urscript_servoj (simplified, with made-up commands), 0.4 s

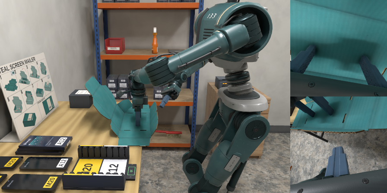R joints -25 56 -28 125 42 -19 16, 293 -150 813, 51 64 -58, 48 -77 -42, 0. L joints 66 12 -97 84 67 -76 76, 413 -1 795, 0 0 -100, -1 -100 0, 91. Torso joints 436. Base. Camera 364 1083 1252, 1 -95 -30, -100 -2 0
right: servoj([-0.4401, 0.9717, -0.4851, 2.1887, 0.7252, -0.3291, 0.2827])
right: rq_move(255)
left: servoj([1.1459, 0.2126, -1.6967, 1.4675, 1.1748, -1.3305, 1.3221])
left: rq_move(44)
set_torso([0.436])
set_base([0.000, 0.000, 0.0000])

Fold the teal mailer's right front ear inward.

right: servoj([-0.1472, 1.0622, -0.6890, 2.0400, 1.1023, -0.3339, 0.2266])
left: servoj([1.1338, 0.2025, -1.7101, 1.4420, 1.1703, -1.3263, 1.3118])
left: rq_move(43)
